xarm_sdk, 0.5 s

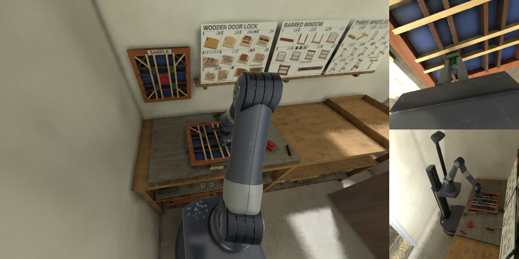R 491 -117 91, 11 -10 -99, 99 1 11, 14. Base. Head -8 48. Camera 19 141 769, 66 -10 -74, -15 -99 0
arm.set_servo_cartesian([490.7, -116.7, 91.5, 173.6, 5.9, 90.1])
arm.set_gripper_position(112)
base.move(0.0, 0.0, 0.0)
head.move(-8.5, 47.9)

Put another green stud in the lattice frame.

arm.set_servo_cartesian([487.6, -114.3, 83.9, 173.6, 5.4, 90.6])
arm.set_gripper_position(0)
